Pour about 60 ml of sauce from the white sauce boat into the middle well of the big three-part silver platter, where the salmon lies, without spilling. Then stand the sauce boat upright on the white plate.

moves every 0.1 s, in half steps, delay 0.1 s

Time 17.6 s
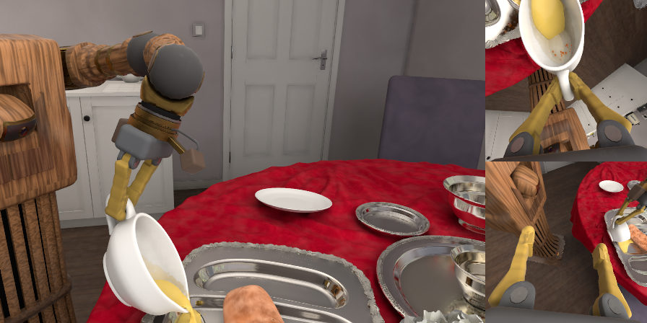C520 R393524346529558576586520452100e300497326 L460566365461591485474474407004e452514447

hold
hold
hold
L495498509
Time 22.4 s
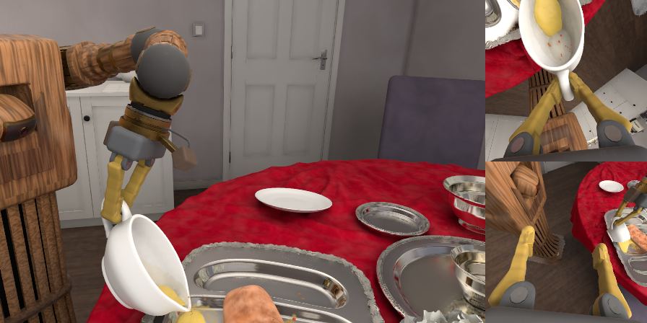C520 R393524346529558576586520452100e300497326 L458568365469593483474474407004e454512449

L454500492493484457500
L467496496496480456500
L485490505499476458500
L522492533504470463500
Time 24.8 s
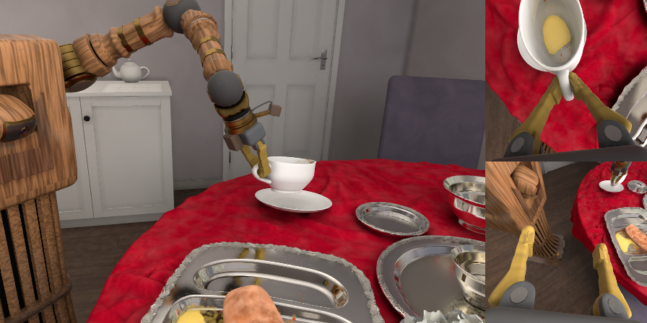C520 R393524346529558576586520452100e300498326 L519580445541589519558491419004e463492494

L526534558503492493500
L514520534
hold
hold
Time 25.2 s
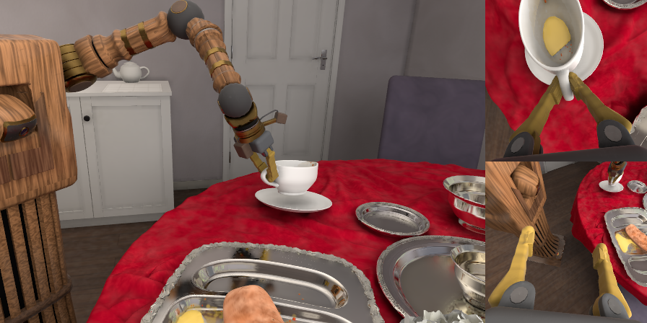C520 R393524346529558576586520452100e300498326 L524586454542588522562490422004e464496498

L496496503504500497500
hold
hold
hold
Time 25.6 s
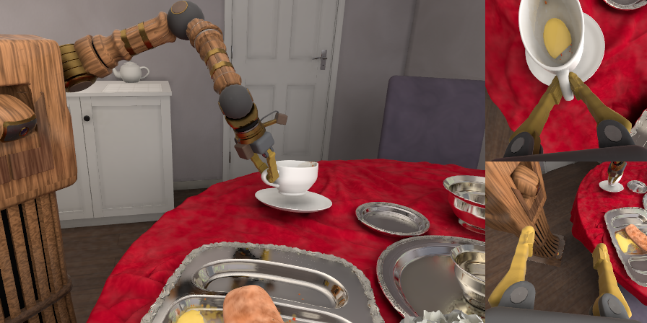C520 R393524346529558576586520452100e300497326 L524587454542588523562491422004e464496498

hold
hold
hold
hold
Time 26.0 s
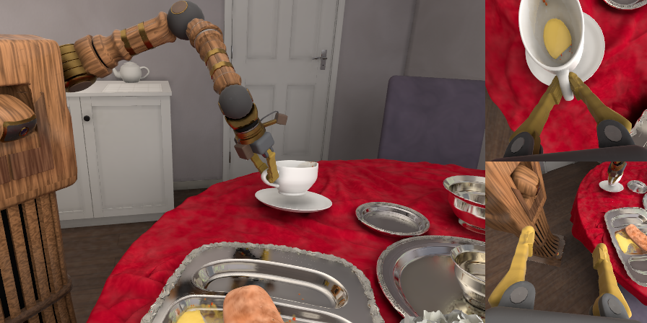C520 R393524346529558576586520452100e300497326 L524587454542588523562491422004e464496498

hold
hold
hold
hold
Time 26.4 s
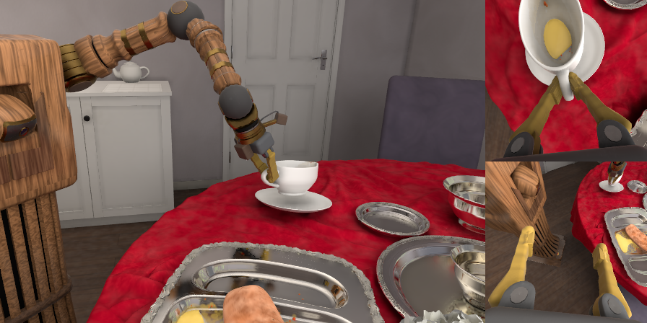C520 R393524346529558576586520452100e300497326 L524587454542588523562491422004e464496498

hold
hold
hold
hold
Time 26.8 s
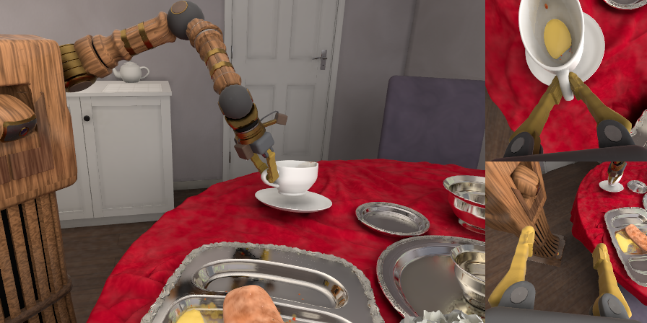C520 R393524346529558576586520452100e300497326 L524587454542588523562491422004e464496498

hold
hold
hold
hold
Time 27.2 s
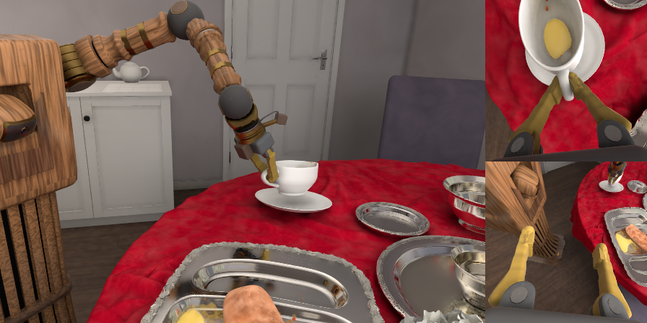C520 R393524346529558576586520452100e300497326 L524587454542588523562491422003e464496498

hold
hold
hold
hold
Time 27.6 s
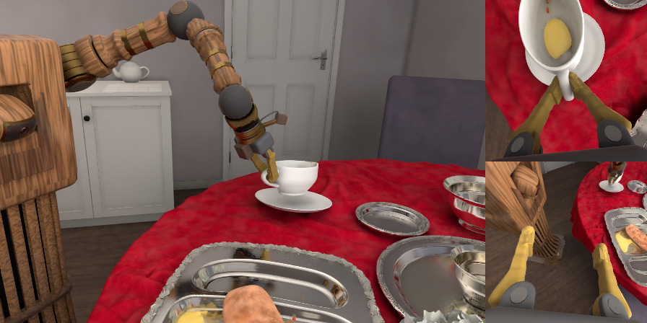C520 R393524346529558576586520452100e300497326 L524587454542588523562491422003e464496498

hold
hold
hold
hold
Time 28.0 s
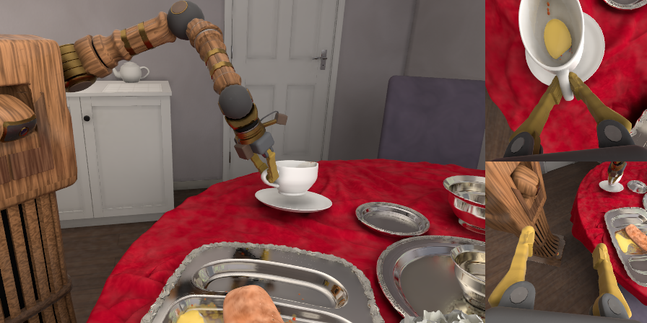C520 R393524346529558576586520452100e300497326 L524587454542588523562491422003e464496498

hold
hold
hold
hold
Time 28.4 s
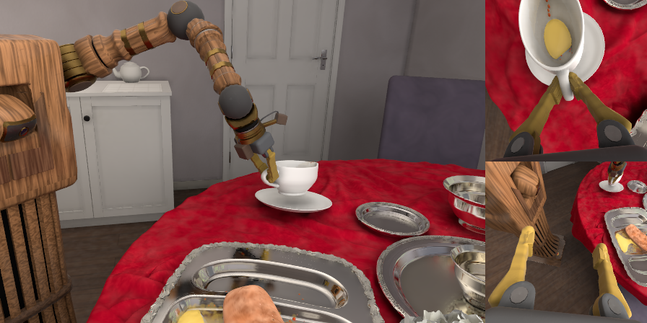C520 R393524346529558576586520452100e300497326 L524587454542588523562491422003e464496498

hold
hold
hold
hold
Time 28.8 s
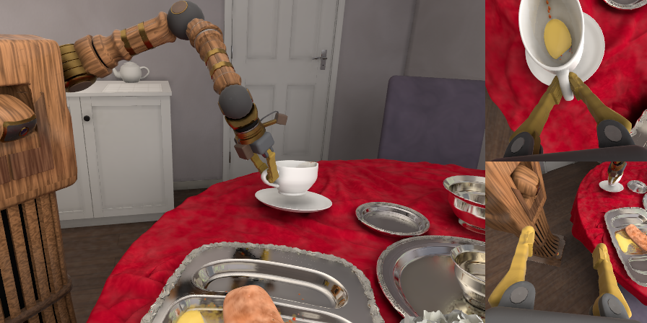C520 R393524346529558576586520452100e300497326 L524587454542588523562491422003e464496498

hold
hold
hold
hold
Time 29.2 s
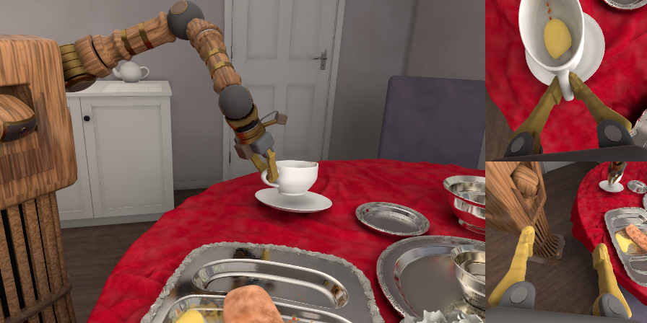C520 R393524346529558576586520452100e300497326 L524587454542588523562491422003e464496498

hold
L496508503503500495500
L496520501
L496532499
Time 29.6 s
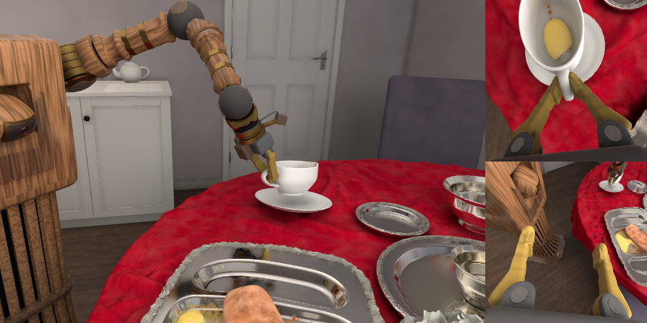C520 R393524346529558576586520452100e300497326 L524587454542588523562491422003e464496498

L496534499503500495500
L496528499
L496520501
L496510501
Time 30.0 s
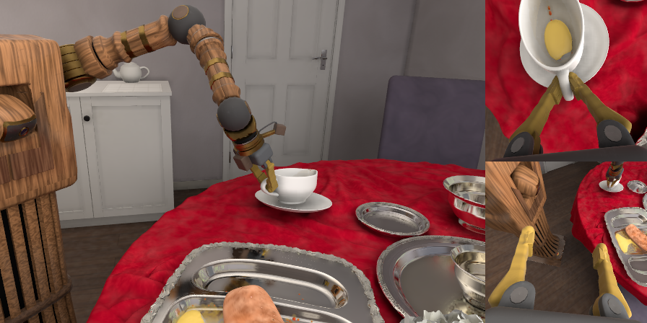C520 R393524346529558576586520452100e300497326 L524593453543587524561491422003e465498495

hold
hold
hold
L496496503
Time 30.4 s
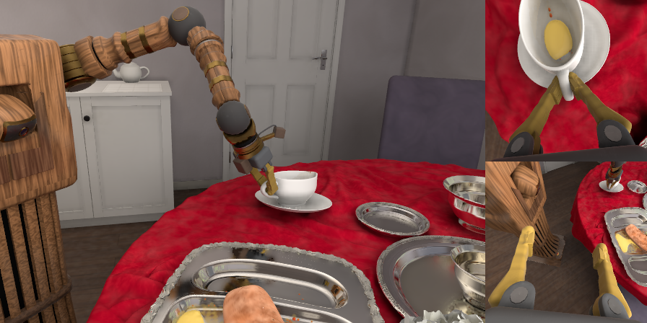C520 R393524346529558576586520452100e300497326 L524594453543587524561491422003e466499494

hold
L496496503502500498539
L496498503500500500500
L496500503498500500500
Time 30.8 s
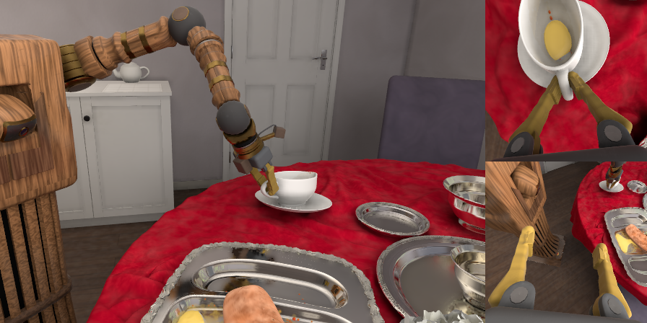C520 R393524346529558576586520452100e300497326 L524594453544587524561491422015e466499494

L494492501e508524490
L486476498
L474450492
L463426484498500502540
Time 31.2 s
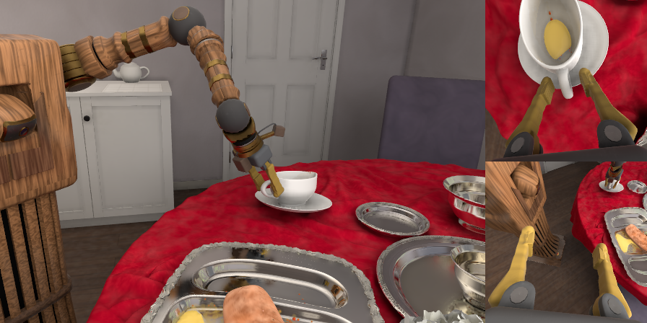C520 R393524346529558576586520452100e300497326 L523593453543587523561490422045e466499495

L456402479498500502540
L454384478497500505540e480460501
L454378480495500507536e481462505
L458382483495500509500e483468505
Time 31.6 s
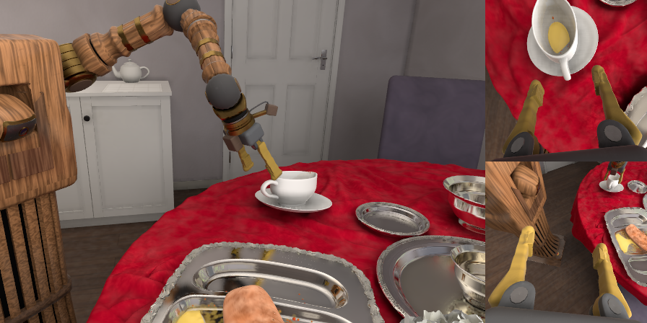C520 R393524346529558576586520452100e300497326 L517578449542588522561490422094e462491497

L465400486495500509500e487478498
L474422490
L481448495
L490470500498500502500
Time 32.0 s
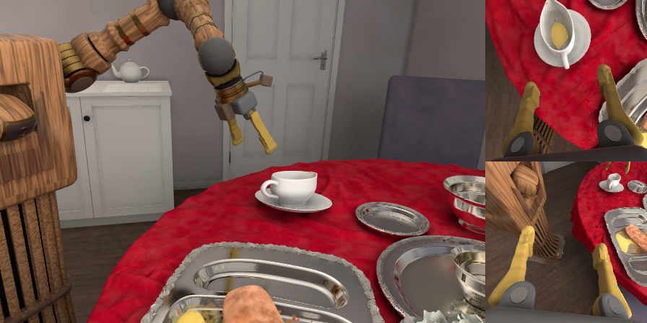C520 R393524346529558576586520452100e300497326 L512563446539590519561490422100e458484502

L494486501
hold
hold
hold
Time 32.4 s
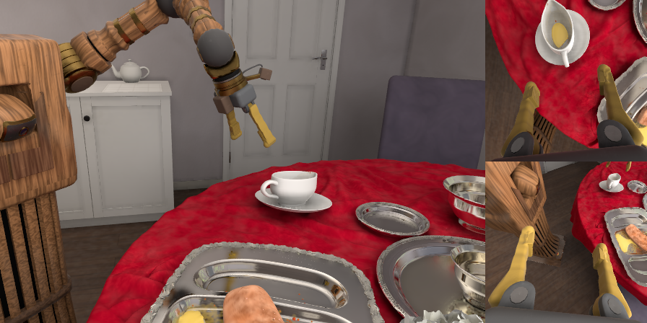C520 R393524346529558576586520452100e300497326 L512561446538591519562490422100e457483502

hold
hold
hold
hold
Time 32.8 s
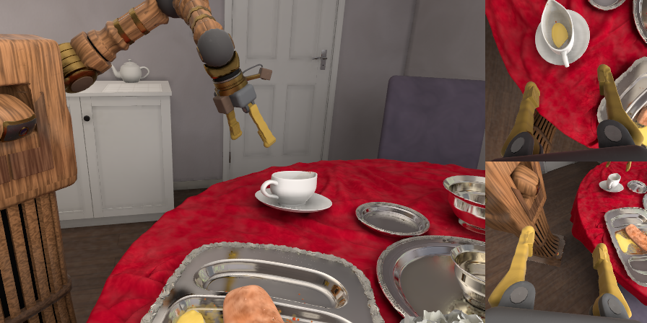C520 R393524346529558576586520452100e300497326 L512561446538591519562490422100e457483502

hold
hold
hold
hold
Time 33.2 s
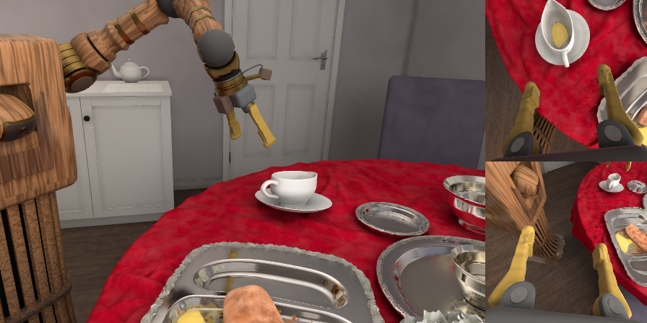C520 R393524346529558576586520452100e300497326 L512561446538591519562490422100e457483502

hold
hold
hold
hold
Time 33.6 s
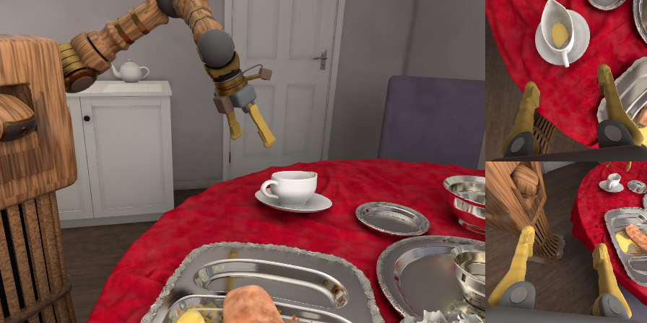C520 R393524346529558576586520452100e300497326 L512561446538591519562490422100e457483502

hold
hold
hold
hold
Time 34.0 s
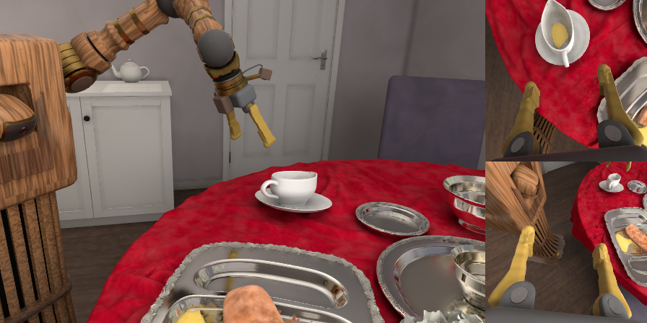C520 R393524346529558576586520452100e300497326 L512561446538591519562490422100e457483502

hold
hold
hold
hold
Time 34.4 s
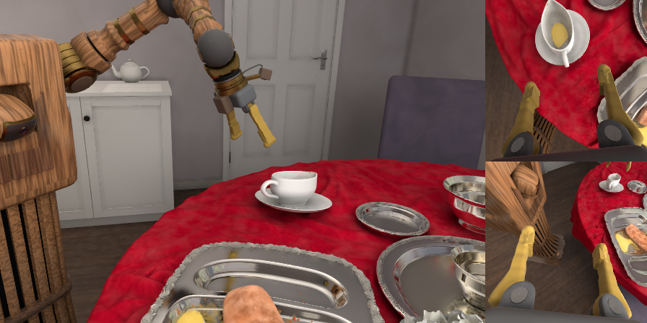C520 R393524346529558576586520452100e300497326 L512561446538591519562490422100e457483502

hold
hold
hold
hold
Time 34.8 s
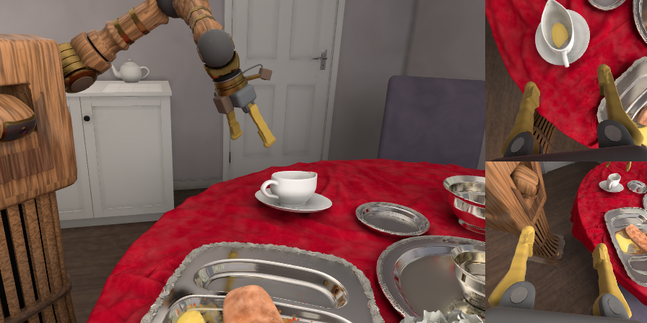C520 R393524346529558576586520452100e300497326 L512561446538591519562490422100e457483502

hold
hold
hold
hold
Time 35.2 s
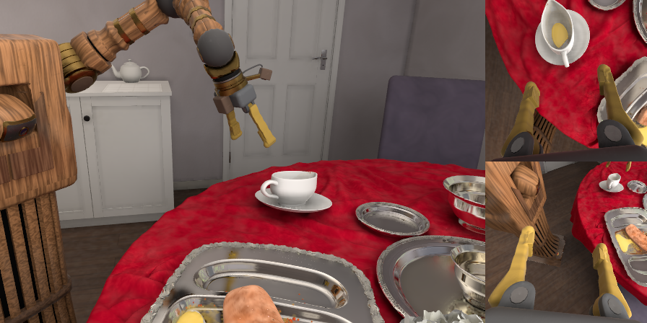C520 R393524346529558576586520452100e300497326 L512561446538591519562490422100e457483502

hold
hold
hold
hold
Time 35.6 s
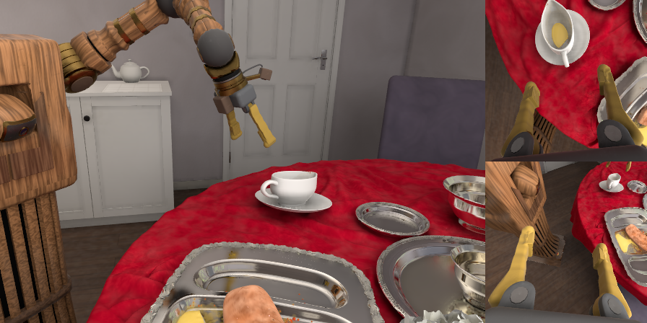C520 R393524346529558576586520452100e300497326 L512561446538591519562490422100e457483502

hold
hold
hold
hold
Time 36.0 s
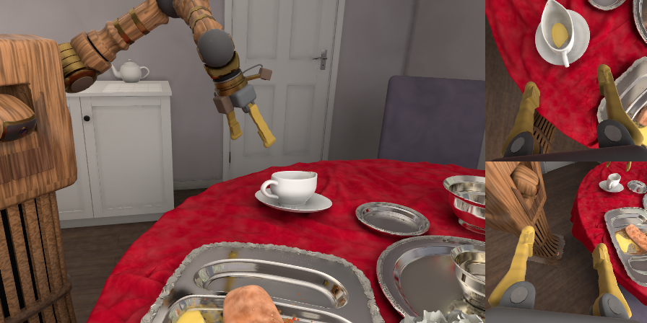C520 R393524346529558576586520452100e300497326 L512561446538591519562490422100e457483502

hold
hold
hold
hold
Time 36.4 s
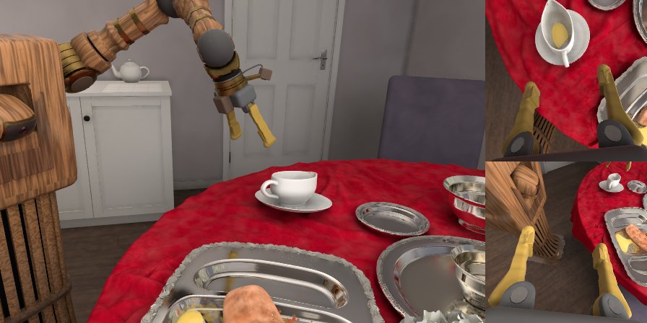C520 R393524346529558576586520452100e300497326 L512561446538591519562490422100e457483502

hold
hold
hold
hold
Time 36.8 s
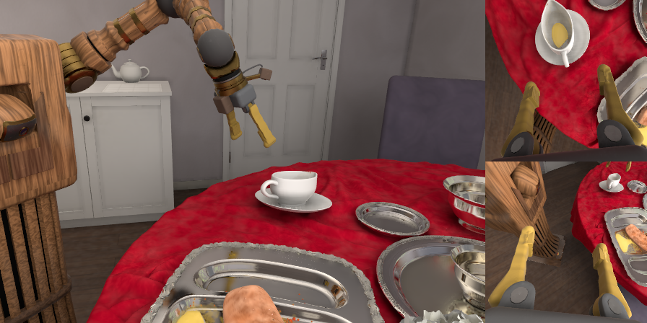C520 R393524346529558576586520452100e300497326 L512561446538591519562490422100e457483502

done
